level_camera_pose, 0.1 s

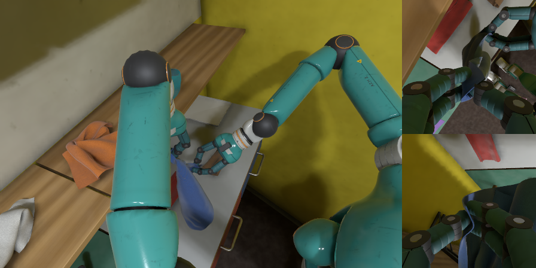R -55 587 437, -83 53 -17, 45 45 -77, 0, tips 0 -6 146, 12 5 148, -12 4 147. L -98 425 360, 0 99 15, 99 -2 10, 0, tips 0 3 146, 12 -5 147, -12 -5 147. Base. Camera 1659, -5 71 70, 100 7 0
R486647359417553483545545423000t500500500i500500500m500500500 L476606340500599515599498510000t500500500i500500500m500500500 B500500500

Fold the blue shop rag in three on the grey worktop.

R486647359417552481545544422000t500515493i500488494m500488494 L476606341499599515600502497000t500485491i500512494m500513494
